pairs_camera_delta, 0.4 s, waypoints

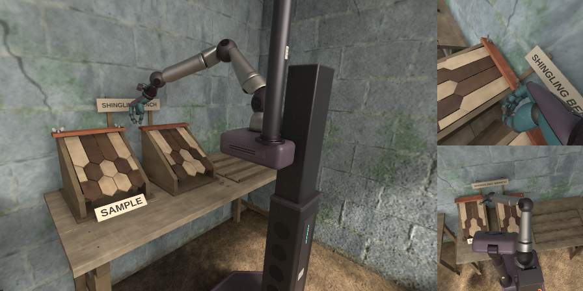R -412 -124 1069, -5 96 26, -96 -12 26, 11, tips 15 33 125, 24 58 125, 6 60 125, -10 43 56, -22 42 51. Base. Camera 1264, 4 -97 -25

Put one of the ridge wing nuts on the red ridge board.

position x=-3 y=-44 z=+91 rotation rx=+0.1 ry=-2.3 rz=-0.6 grip=-11 thumb thumb_x=+1 thumb_y=+12 thumb_z=-3 index index_x=-1 index_y=-5 index_z=-2 middle middle_x=+0 middle_y=-7 middle_z=-3 ring ring_x=+0 ring_y=+0 ring_z=+0 little little_x=+0 little_y=+0 little_z=+0 | base forward=+0 left=+0 turn_left=+0.0
